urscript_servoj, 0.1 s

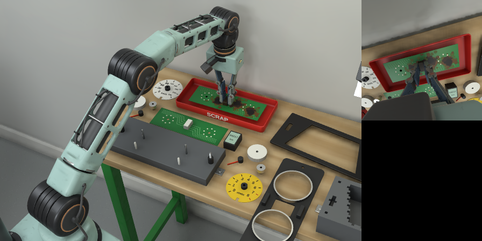R joints 4 51 0 55 0 75 -12, 672 -49 13, -1 -1 -100, 13 -99 1, 15. Torso joints 256. Base. Camera -358 -755 1163, 53 47 -70, 59 -80 -9
servoj([0.0701, 0.8827, -0.0058, 0.9561, -0.0025, 1.3105, -0.2059])
rq_move(228)
set_torso([0.256])
set_base([0.000, 0.000, 0.0000])

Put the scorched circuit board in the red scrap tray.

servoj([0.0691, 0.8885, -0.0056, 0.9829, -0.0024, 1.2772, -0.2046])
rq_move(242)
set_base([0.000, 0.000, -0.0001])
